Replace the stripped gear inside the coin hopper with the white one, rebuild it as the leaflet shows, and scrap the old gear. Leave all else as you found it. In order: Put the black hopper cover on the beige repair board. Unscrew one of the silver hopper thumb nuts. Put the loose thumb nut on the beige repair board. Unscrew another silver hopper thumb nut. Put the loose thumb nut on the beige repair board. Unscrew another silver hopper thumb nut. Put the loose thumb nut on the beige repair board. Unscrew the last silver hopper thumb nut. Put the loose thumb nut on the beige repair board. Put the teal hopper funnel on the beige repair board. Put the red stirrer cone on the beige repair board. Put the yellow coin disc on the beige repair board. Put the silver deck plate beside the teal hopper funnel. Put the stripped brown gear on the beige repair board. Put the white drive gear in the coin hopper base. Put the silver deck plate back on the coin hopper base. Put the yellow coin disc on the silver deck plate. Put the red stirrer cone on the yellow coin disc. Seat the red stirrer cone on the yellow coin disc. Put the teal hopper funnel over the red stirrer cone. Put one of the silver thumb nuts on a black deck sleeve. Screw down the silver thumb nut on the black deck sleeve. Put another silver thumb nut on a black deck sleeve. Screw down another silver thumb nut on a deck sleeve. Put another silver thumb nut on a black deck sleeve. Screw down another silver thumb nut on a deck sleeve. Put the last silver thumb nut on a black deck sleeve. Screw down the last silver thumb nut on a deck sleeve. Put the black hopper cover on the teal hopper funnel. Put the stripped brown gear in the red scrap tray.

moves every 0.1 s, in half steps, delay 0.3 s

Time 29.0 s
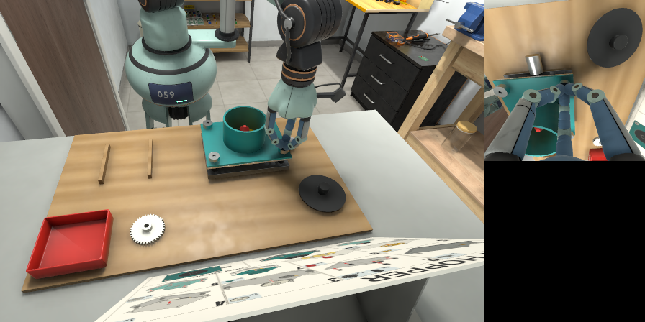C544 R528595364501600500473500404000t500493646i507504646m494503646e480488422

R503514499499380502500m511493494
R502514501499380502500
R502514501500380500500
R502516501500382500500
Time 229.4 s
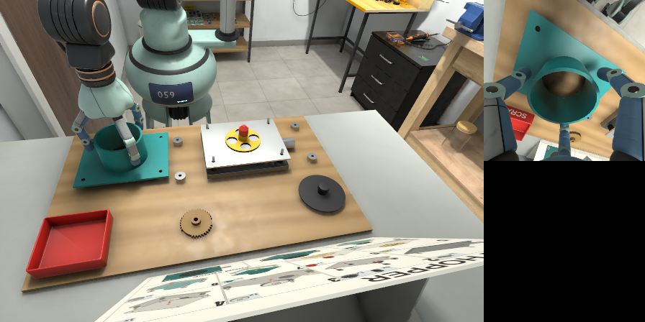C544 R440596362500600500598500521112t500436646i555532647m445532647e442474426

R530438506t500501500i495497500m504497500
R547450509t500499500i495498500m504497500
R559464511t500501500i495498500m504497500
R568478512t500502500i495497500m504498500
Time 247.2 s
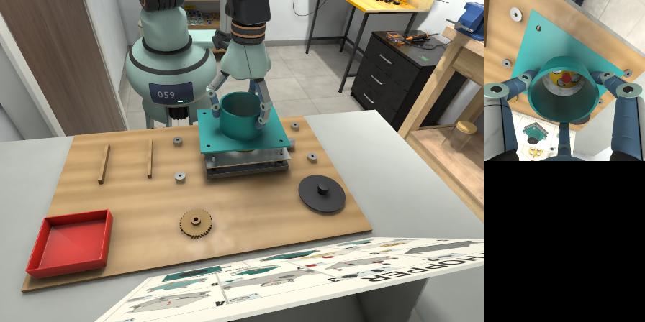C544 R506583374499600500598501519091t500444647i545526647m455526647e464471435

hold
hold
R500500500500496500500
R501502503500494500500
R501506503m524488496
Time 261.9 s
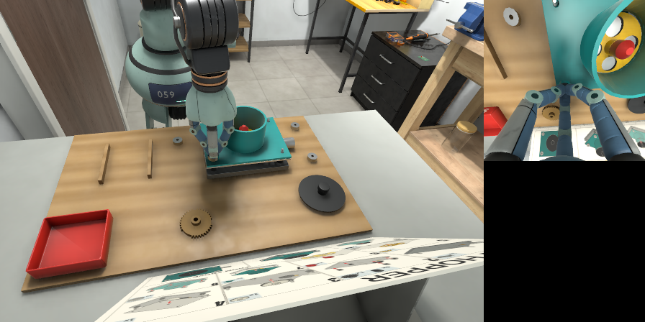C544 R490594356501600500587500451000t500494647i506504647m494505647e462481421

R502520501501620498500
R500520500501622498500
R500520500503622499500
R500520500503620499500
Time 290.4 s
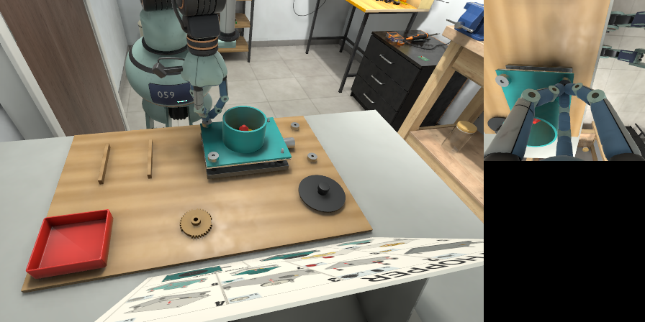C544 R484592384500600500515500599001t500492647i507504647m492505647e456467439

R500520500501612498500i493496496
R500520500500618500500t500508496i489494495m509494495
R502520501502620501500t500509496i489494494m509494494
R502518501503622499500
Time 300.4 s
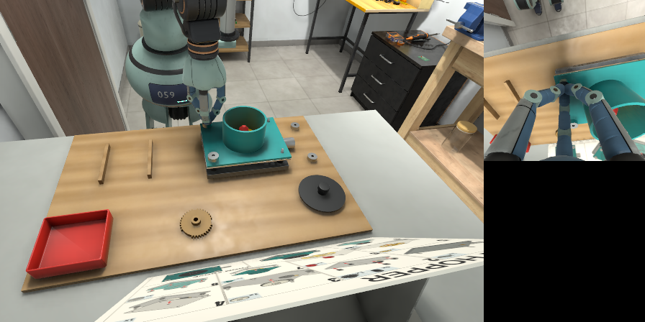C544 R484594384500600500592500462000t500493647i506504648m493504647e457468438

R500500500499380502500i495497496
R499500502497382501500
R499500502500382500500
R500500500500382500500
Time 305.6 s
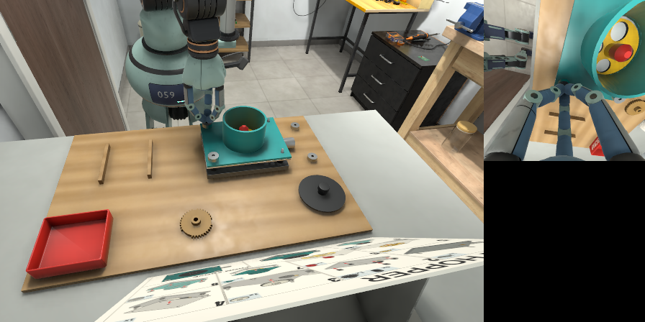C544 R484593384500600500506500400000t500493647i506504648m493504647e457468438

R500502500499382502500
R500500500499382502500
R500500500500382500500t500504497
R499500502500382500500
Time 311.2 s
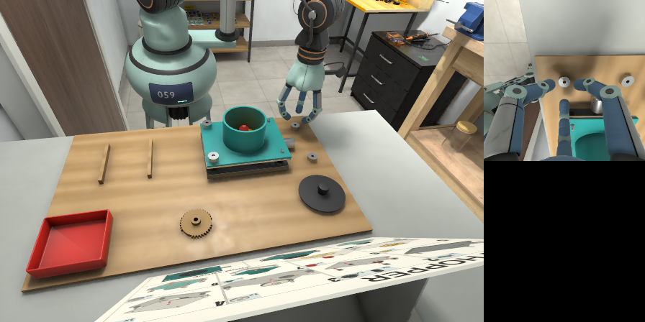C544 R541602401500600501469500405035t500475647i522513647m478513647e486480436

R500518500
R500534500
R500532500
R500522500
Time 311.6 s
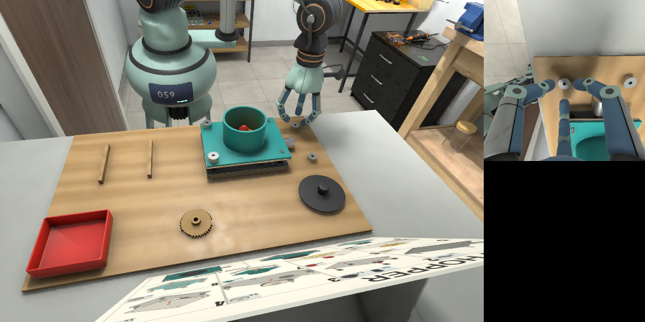C544 R541604401500600500469500405035t500475647i522513647m478513647e487482436

R500510500
hold
Rt500505500i496498500m505497500
hold
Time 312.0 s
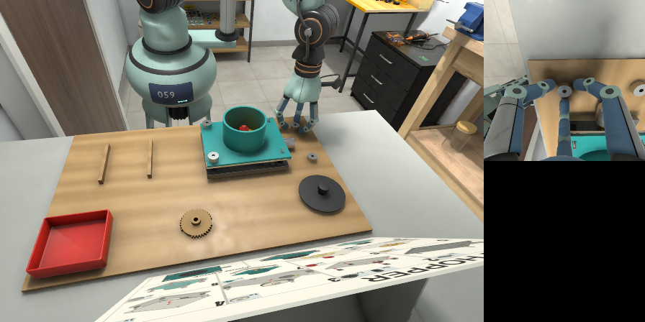C544 R541609401500600500469500405035t500475647i522513647m478513647e489484434

Rt500505500i496498500m505497500
Rt500505500i495497500m505497500
Rt500505500m505497500
Rt500505500i495497500m505497500
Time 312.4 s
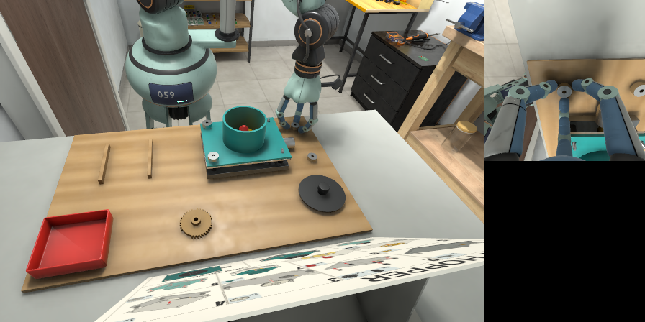C544 R541609401500600500469500405027t500479647i519511647m482511647e489484434

Rt500502499i497498498m504498498
R500502500t500506497i491495495m509495495
Rt500510495i486492492m513492492
Rt500511494m514492492
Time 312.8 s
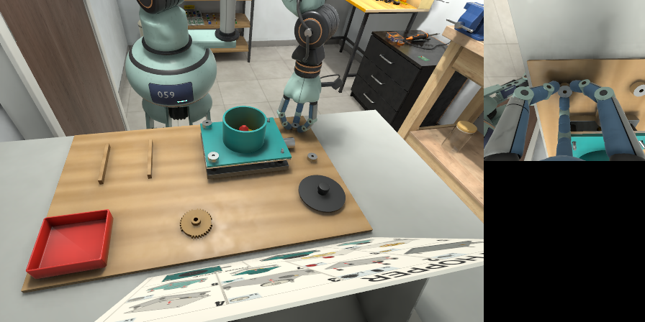C544 R541609401500600500469500405020t500483647i516509647m485509648e489484434

Rt500510495
Rm513493493
hold
hold
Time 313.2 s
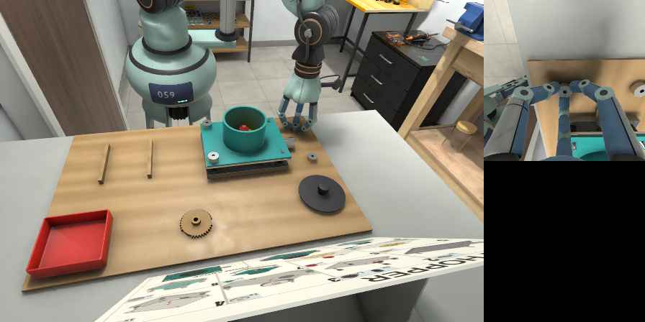C544 R541609401500600500469500405017t500484646i516509646m486508646e489484434

R500488500
R500472500500498500500
R498456499498488499500
R496446499500476500500
R494444498499446502500
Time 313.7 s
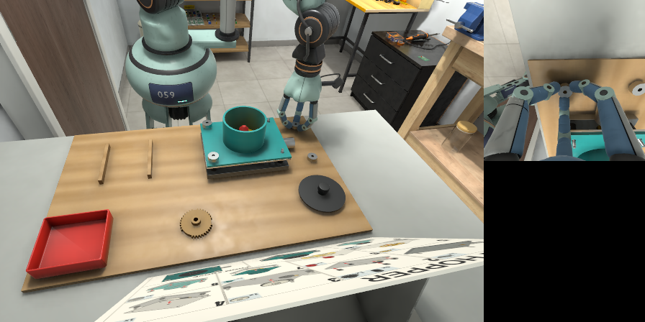C544 R541607401500600500469500405017t500484646i516509646m486508646e488483435

R491448497499420502500
R487452496499408502500
R483454494499404502500
R476460490500404500500
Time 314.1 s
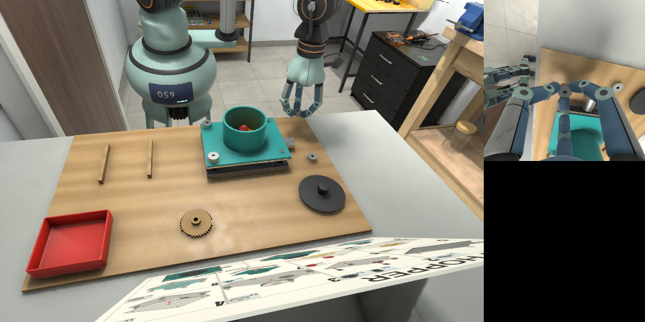C544 R540595400500600500507500400017t500484646i516509646m486508646e483477438

R469466486500404500500
R461478483499404502500
R458490482499404502500
R456498481499404502500
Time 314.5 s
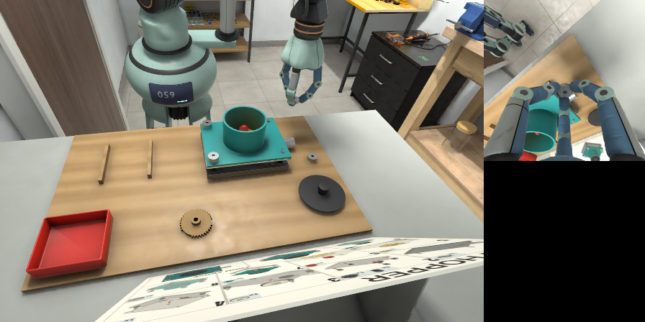C544 R536587399501600500565500424017t500484646i516509646m486508646e478474440

R456504481497406501500
R463516484497420501500
R475522487499442502500
R487516496499468502500
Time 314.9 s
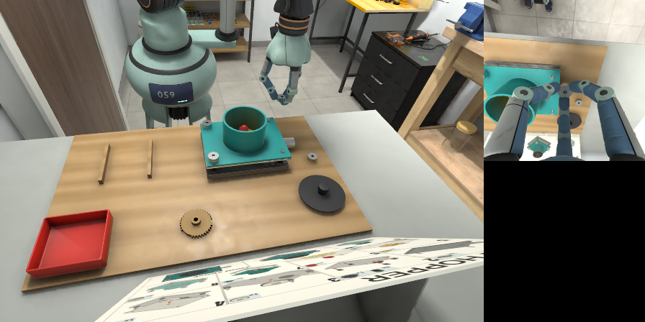C544 R525585394501600500600499495017t500484646i516509646m486508646e472471441

R496506499i486492492m513494493
hold
hold
hold
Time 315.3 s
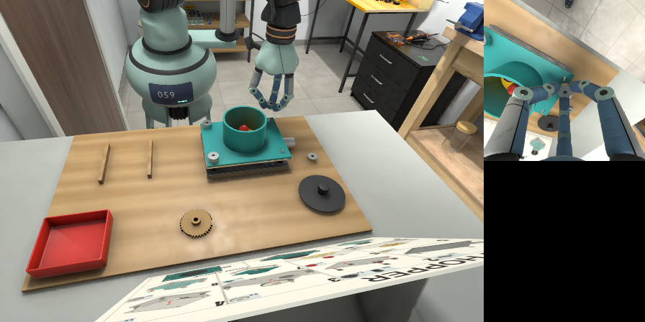C544 R522588393500600500597500522017t500484646i516509646m486508646e471471439

R501504498
R499508497
R499510497502500501500
R499512497
R501512498
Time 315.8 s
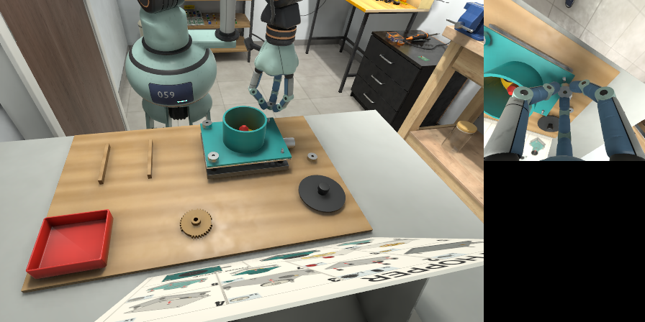C544 R522589392500600500598500522017t500484646i516509646m486508646e471471439

R500510500
R500508500
R500508500
R500508500
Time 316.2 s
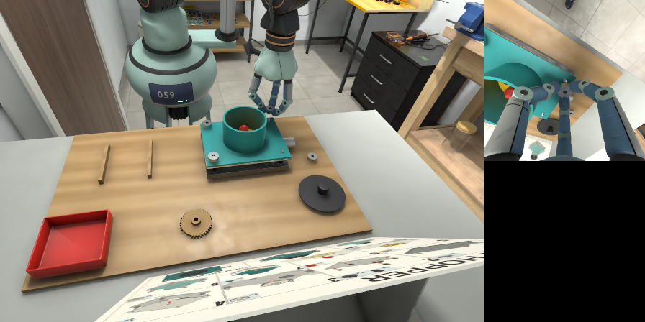C544 R522591392500600501598500522017t500484646i516509646m486508646e472472438

R500510500
R500510500
R500510500
R500508500
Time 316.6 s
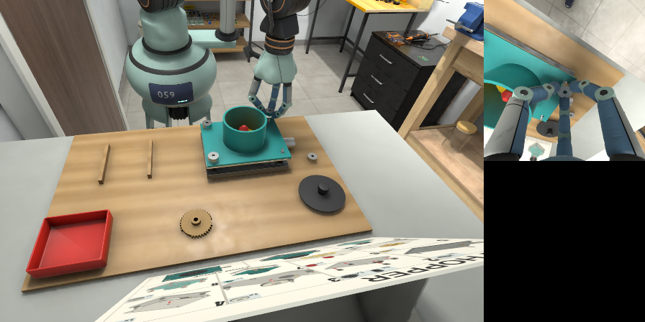C544 R522593392500600500598500522017t500484646i516509646m486508646e473473437

R500508500
R500510500
R500510500
R500508500
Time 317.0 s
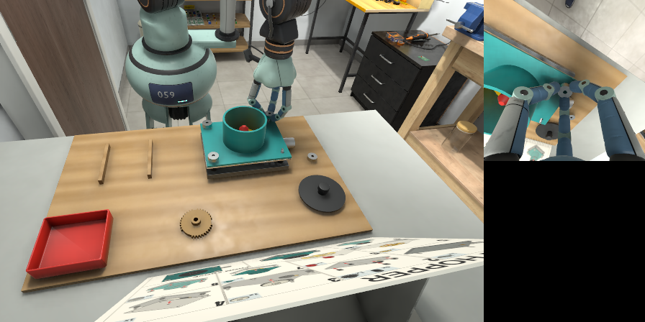C544 R522595392500600500598500522017t500484646i516509646m486508646e474474436

R500508500
hold
R500502500
hold
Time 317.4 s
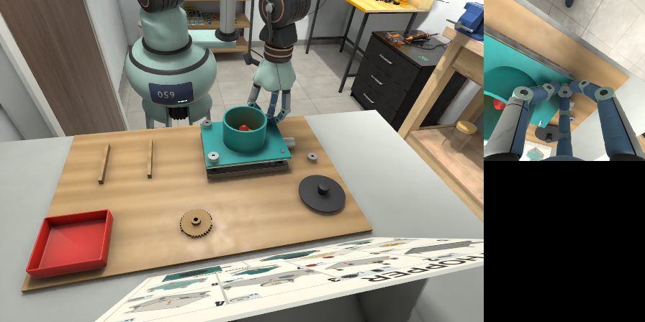C544 R522597392500600500598500522017t500484646i516509646m486508646e475475435

hold
R500502500500546500500t501508496i487493493m512495494
R500502500501592498500t501507497i488493494m511495495
R500502500501610498500t501507497i488495494m509495495
R500502500500604500500t500505498i491496496m506496497
R502502501500566500500t500502499i497499499m502499499
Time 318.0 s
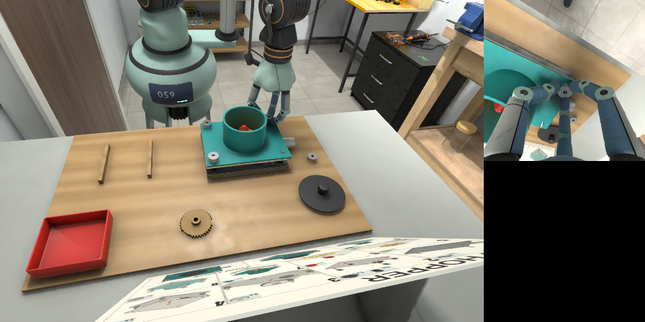C544 R522597392500600500600500499018t500484646i516508646m487509646e475475435

R502502501500524500500t500499500i501500500m499501500
Rt500497500i503502500m498502500
Rt500495500i504503500m496503500
Rt500494500i505504500m493504500
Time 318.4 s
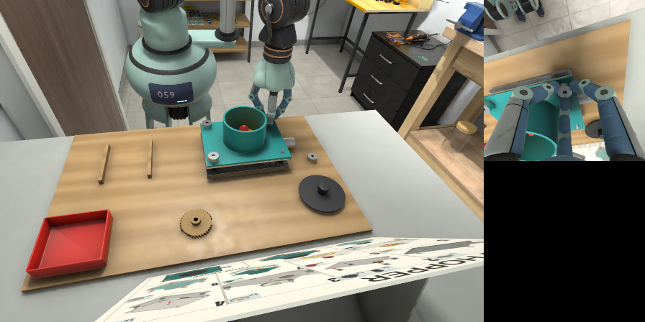C544 R522597392500600500582500443019t500483646i517508646m486509646e475475435

Ri502502500m495502500
Rt500498500
R500498500
R500486500
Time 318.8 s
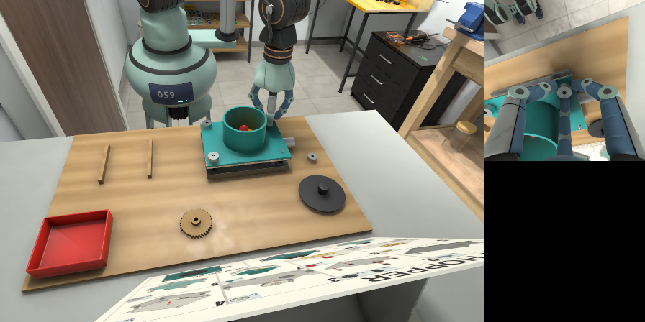C544 R522598392500600500582500442029t500478646i520511646m482512646e475475435

R500474500500498500500t500504500i496498500m504497500
R500470500500484500500
R500472500500464500500t500504500i496498500
R499480502500430500500t500504500i496498500m504498500
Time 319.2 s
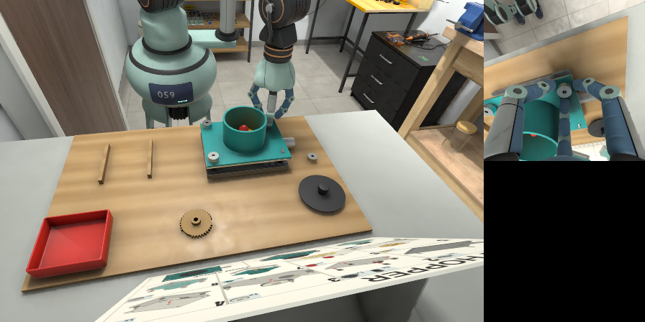C544 R522596392500600500582500442032t500476646i521512646m479512646e474474436

R499486502500400500500t500504500i496498500m504498500
R500492500499388502500t500504500i496498500m504498500
R500498500499382502500t500504500i496498500m504497500
R502502501500384500500t500504500i496498500m504497500
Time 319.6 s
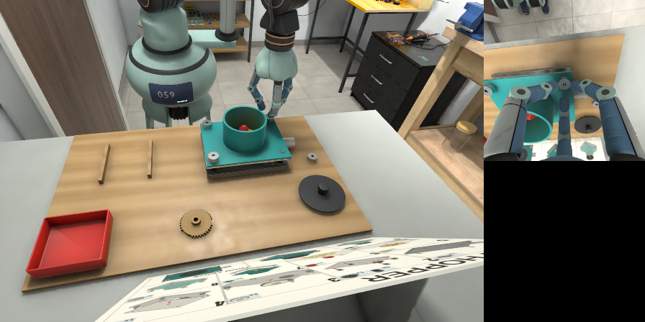C544 R522591392500600500595500469023t500481646i517509646m483509647e472472438

R500502500500384500500t500504500i496498500m504497500
R500502500497384501500t500504500i496498500m505498500
R500502500497382501500t500504500i496498500m505498500
R500506500500382500500t500504500i496497500m505497500
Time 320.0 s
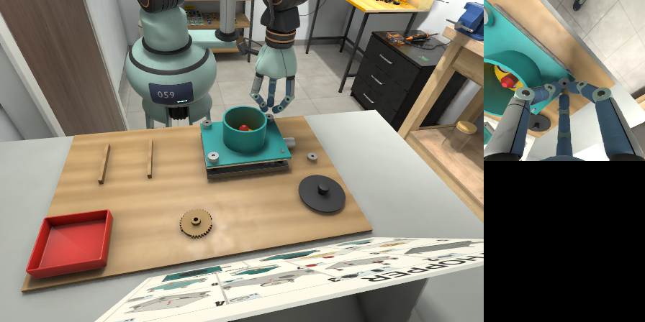C544 R522590392500600501585499552012t500486646i512507647m488507647e472472438

R500512500500382500500t500504500i496497500m504497500
R500516500498382499500t500505500i495497500
R500516500498398499500t500502499i496498498m504498498
R500520500500482500500t500505498i493497496m508496496
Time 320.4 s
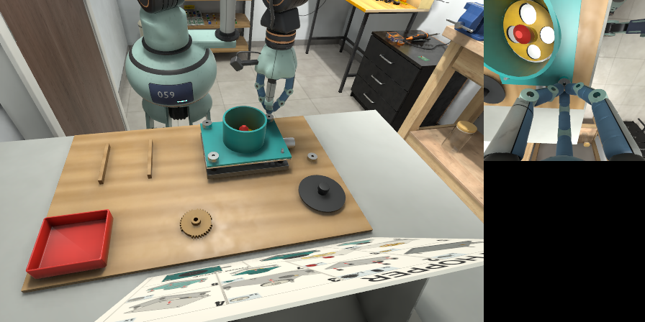C544 R522591393500600501514499599002t500491646i508505647m493504647e472472438

R500524500500568500500i493496496
R500518500500610500500t500505498
R500518500502620501500t500506497i491496496m508495496
R500518500502620501500t500508496i489495494m511494494
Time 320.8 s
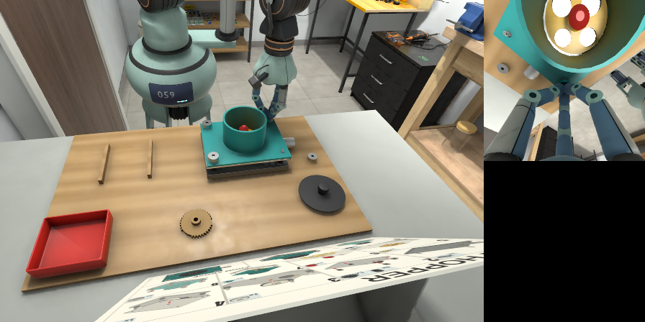C544 R522594392501600500458500591000t500492647i507503647m494504648e473473437

R500518500502620501500
R498518499502620501500t500508496
R498518499502622501500
R499518502502622501500
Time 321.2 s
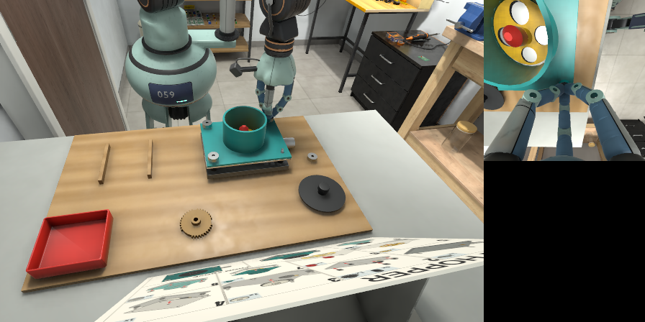C544 R522594392500600500540500592000t500492647i507503647m495503647e474474437

R499518502503622499500
R499518502503622499500
R499518502502620501500
R499518502502620501500
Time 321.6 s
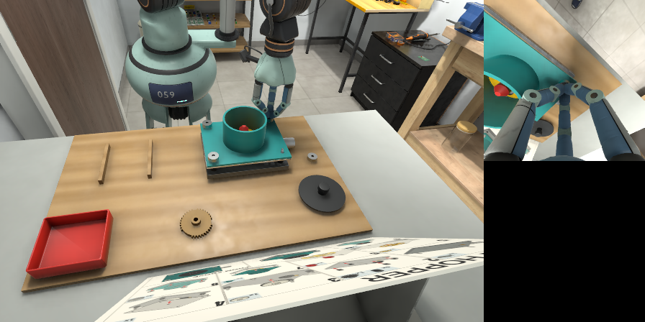C544 R522594392500600500599500516000t500493647i507503647m495503647e474474437

R501518503503620499500
R501518503503620499500
R501518503503622499500
R501518503503620499500
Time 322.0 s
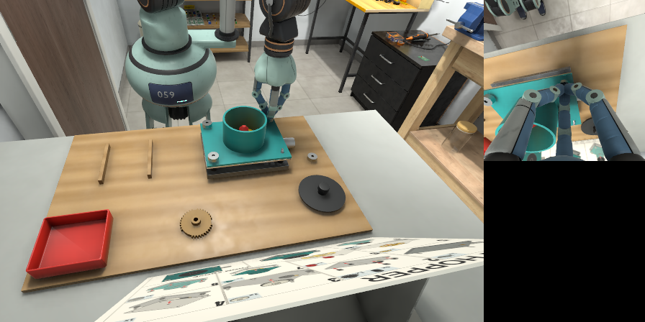C544 R522594392500600499574500433000t500493647i507503647m495503647e474474437

R502518501503622499500
R502518501503622499500
R504518501503620499500
R504518501502620501500
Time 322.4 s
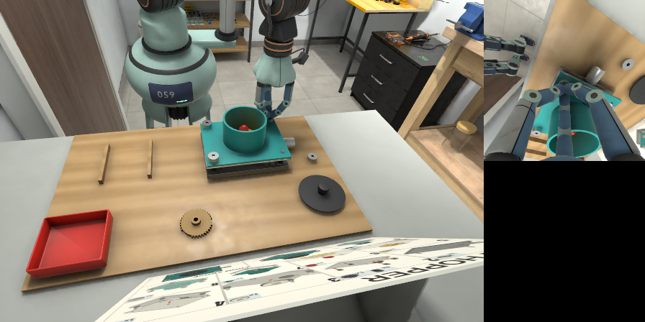C544 R521594392500600500506500400000t500493647i507503647m495503647e474474437

R502518501500622500500
R503518499501620498500
R503518499501620498500
R503518499502620501500
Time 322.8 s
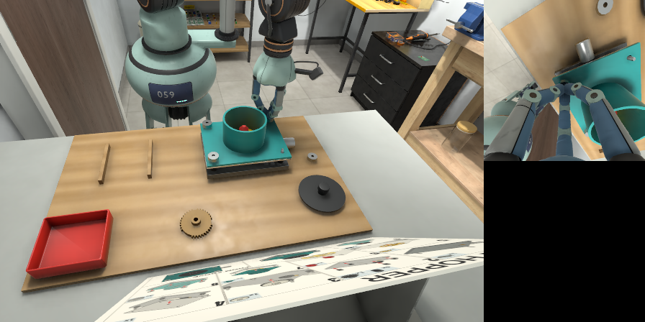C544 R521594393500600500425500433000t500493647i507503647m495503647e474474436

R503514499502604501500
R501496498500524500500
R501478498498434499500
R500478500498392499500
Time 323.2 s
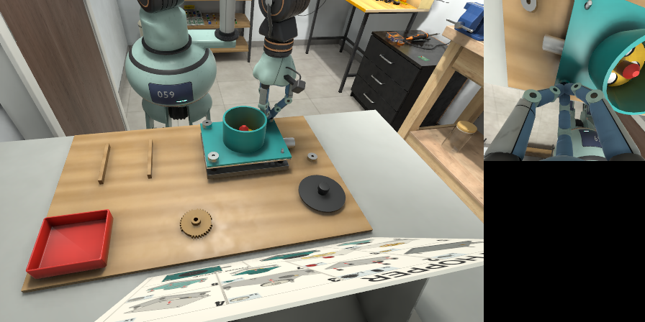C544 R522595393500600501403500525000t500493647i507503647m495503647e474474436

R499492502500382500500
R500502500499380502500
R501504498499382502500
R500504500500380500500
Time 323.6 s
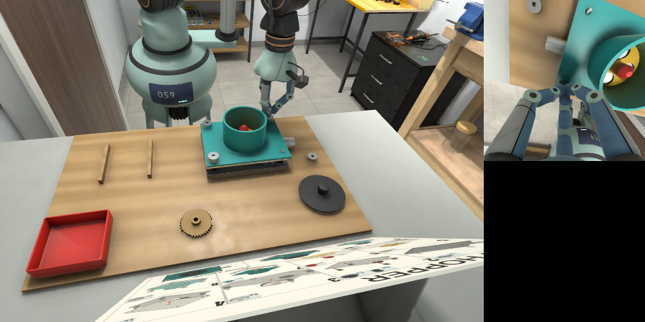C544 R522591393500600500402500478000t500493647i507503647m495503647e472472438

R500504500500382500500
R500504500498384499500t500504498i493497497m506496496
R500504500500382500500
R500504500499382502500i494497497
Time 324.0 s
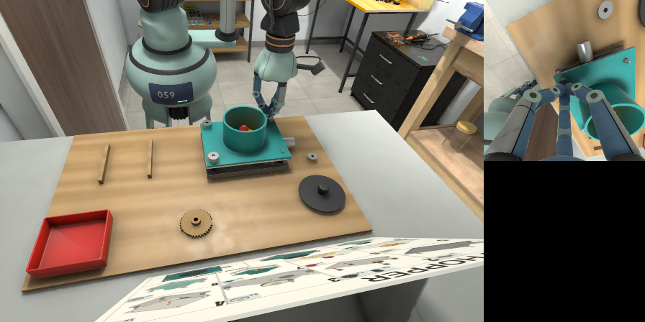C544 R522592392500600500456500410000t500493647i507503647m495503647e473473438

R500504500499382502500
R500504500500382500500
R500504500500382500500m506496497
R500504500500382500500t500504498
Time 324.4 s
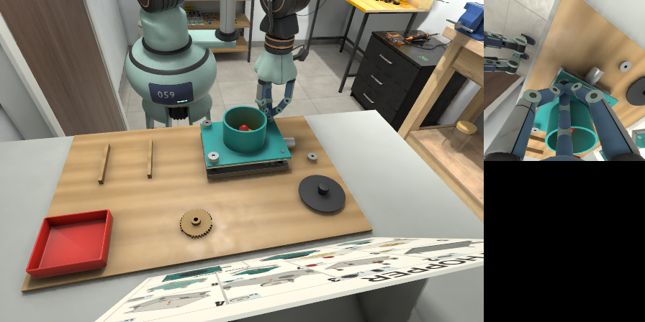C544 R522593392500600500542500409000t500492647i507503647m494504647e473473437

R499502502497380501500
R500500500497382501500
R500500500500382500500
R500500500500382500500i495497497
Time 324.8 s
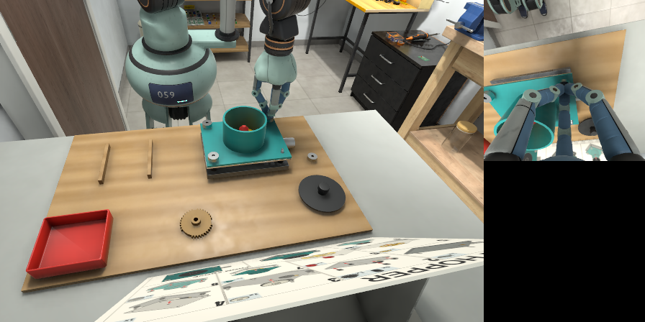C544 R522594392500600501597500476000t500492647i507503647m494503648e473473437

R500500500499382502500
R500500500497380501500
R500502500498380499500
R500500500500380500500
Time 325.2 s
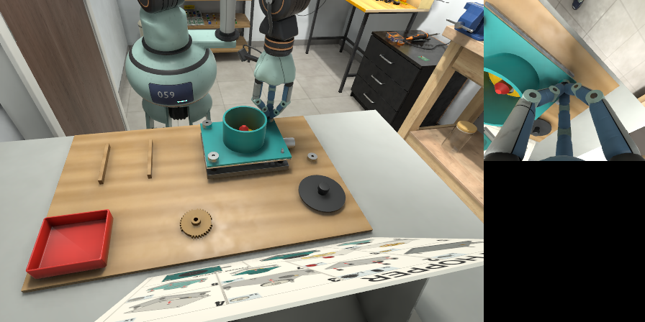C544 R522594392500600500580499559000t500492647i507503647m494503648e473473437

R500500500499382502500
R500500500497384501500m505496497
R500500500498390499500t500504498
R500500500500430500500
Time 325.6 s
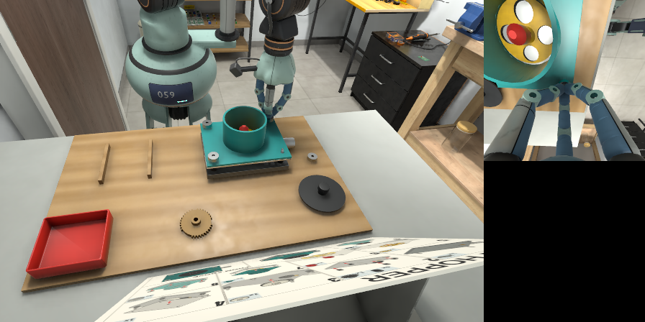C544 R522594392500600501503499600000t500492647i507503647m494503648e473473437

hold
hold
R499500502500500500500
R499502502500508500500
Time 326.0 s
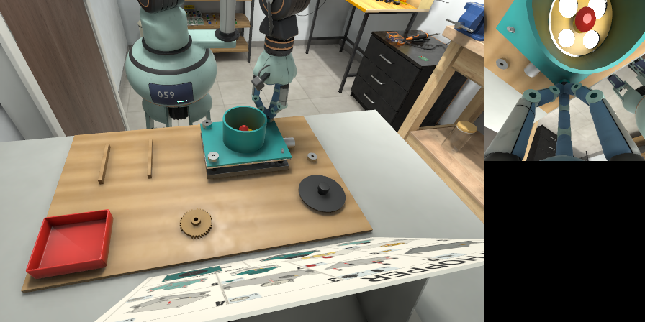C544 R522594392500600500443500582000t500492647i507503647m494503648e473473437

R500512500500550500500
R501522498500594500500t500504498
R500518500500614500500i495497497m505496497
R501518498503618499500t500505497i493496496m507496496
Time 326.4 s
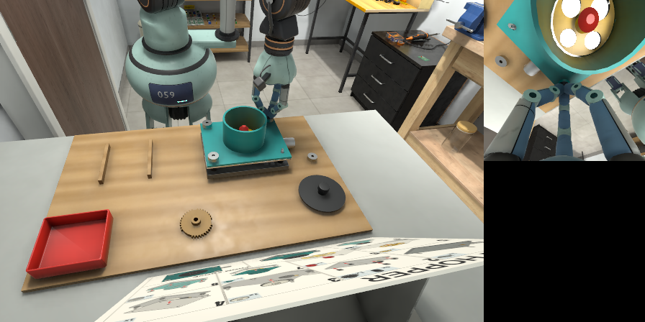C544 R522594393500600500449500586000t500492647i507503647m494503648e474474437

R501518498503620499500t500508496i490495494m510494494
R500518500502620501500
R500518500502620501500i489495495
R500518500502618501500
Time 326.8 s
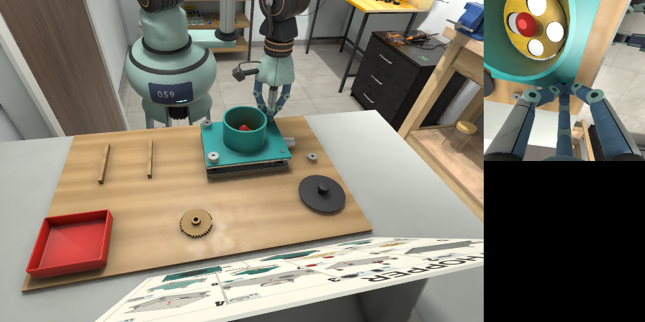C544 R522595393501600500530499595000t500492647i507503647m495503647e474474436

R500518500502620501500t500508497m510493495
R500518500502620501500i489495495
R500518500503618499500
R499518502503620499500t500508496
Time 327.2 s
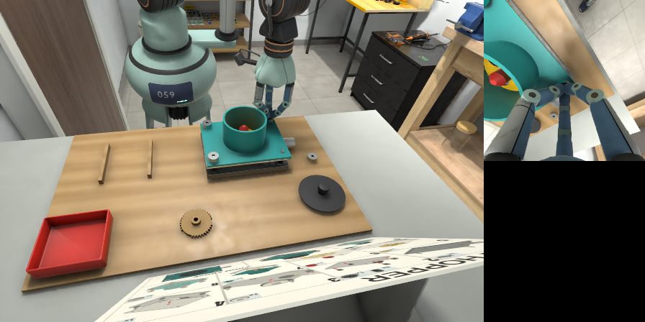C544 R522595392500600500588500547000t500492646i507503647m495503647e474474436

R499518502502620501500
R499518502502618501500
R499518502503618499500
R499518502503618499500
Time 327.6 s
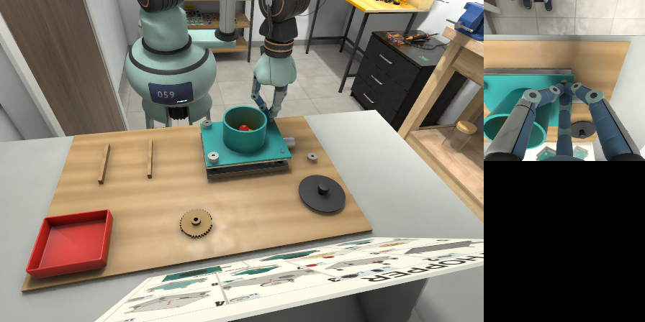C544 R522595392501600500592499460000t500492647i507502647m495503647e474474436

R501518503502620501500
R501518503502620501500
R502518501503618499500
R502518501503618499500
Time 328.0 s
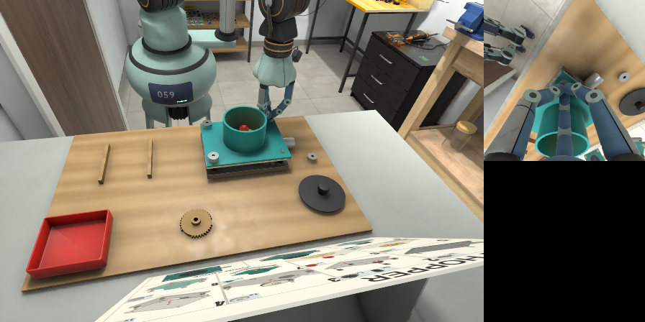C544 R522595392500600500515500401000t500492647i507502647m495503647e474474436

R502518501501622498500m510494494
R502518501500620500500
R502518501502620501500
R502518501503618499500
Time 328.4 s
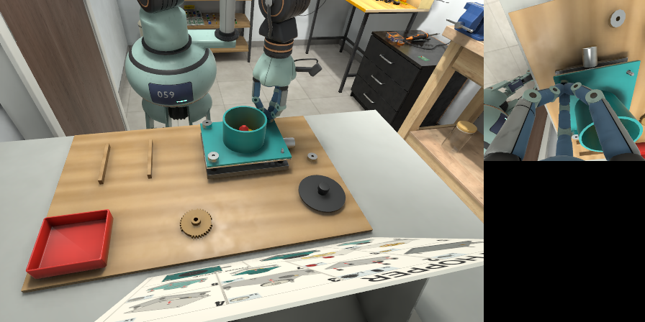C544 R522595392500600500433500426000t500492647i507502647m495503647e474474437

R502518501501620498500
R502514501500604500500
R502496501502520501500
R503478499502432501500
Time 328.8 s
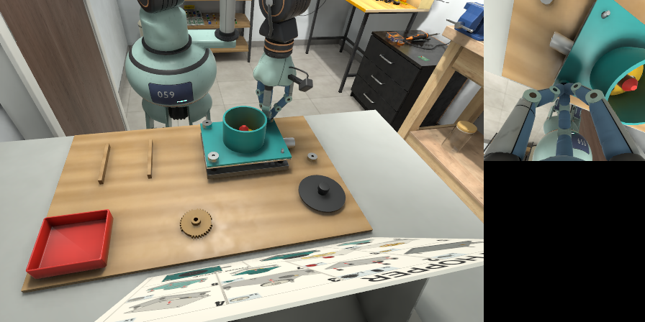C544 R522595392500600500400500506000t500493647i507502647m495503647e474474437

R501478498500390500500
R497492501498384499500
R500502500498384499500
R501504498500380500500
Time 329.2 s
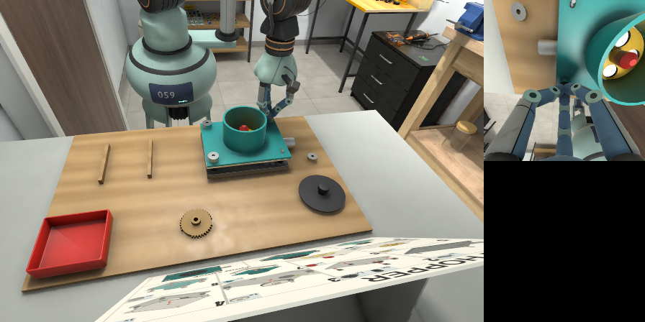C544 R522592392500600501400500500000t500493647i507503647m495503647e473473438

R500504500499380502500
R500504500499382502500
R500504500500380500500t500505498i494497497m506496497
R500504500500382500500
